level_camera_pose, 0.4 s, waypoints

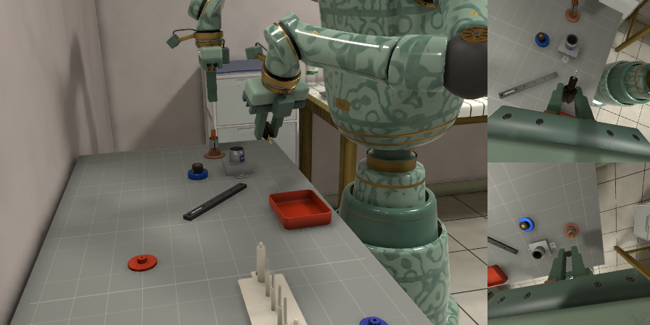R -84 241 1154, 1 100 0, -17 0 99, 12. L 36 267 917, -18 87 45, 93 0 36, 22. Base. Camera 399, -1 34 94, 100 3 0
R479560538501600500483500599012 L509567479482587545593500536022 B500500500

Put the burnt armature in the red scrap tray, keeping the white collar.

R478572541500600500483500599000 L519567459500600501593500536000
